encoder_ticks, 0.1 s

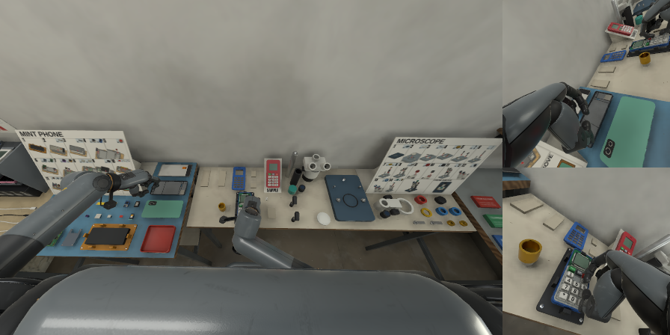R joints -3 13 -62 94 -33 -72 80, 380 16 34, 0 2 -100, 99 -17 -1, 4, tips 17 30 107, 25 59 109, 6 44 67, -13 42 60. L joints -24 65 0 112 79 -44 -32, 424 418 140, 1 -1 -100, -82 57 -1, 2, tips 18 -33 108, 25 -60 109, 6 -44 75, -13 -40 67. Torso joints 775. Base. Camera 121 1 758, 56 1 -83, 2 -100 0
2017,2191,1338,3121,1675,1231,2960,4,17,30,107,25,59,109,6,44,67,-13,42,60,1775,2783,2053,3321,2951,1552,1684,2,18,-33,108,25,-60,109,6,-44,75,-13,-40,67,775,0,0,2048

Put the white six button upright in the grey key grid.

2018,2198,1339,3138,1683,1229,2943,8,17,27,108,26,63,110,6,44,67,-13,42,60,1776,2783,2053,3321,2950,1552,1685,3,18,-33,108,25,-60,109,6,-44,74,-13,-40,66,775,0,0,2048
